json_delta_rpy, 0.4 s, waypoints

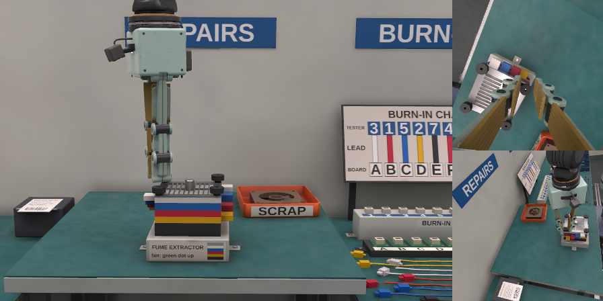R 744 -382 137, -1 0 -100, 34 -94 -1, 27. Base. Camera 613 602 334, 1 -99 -17, -100 -1 0

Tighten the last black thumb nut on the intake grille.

{"arm": {"position": {"x": -10.0, "y": 1.9, "z": 0.0}, "rotation": {"roll": -0.1, "pitch": -0.7, "yaw": 0.2}}, "base": {"forward": 0.0, "left": 0.1, "turn_left": 0.0}}
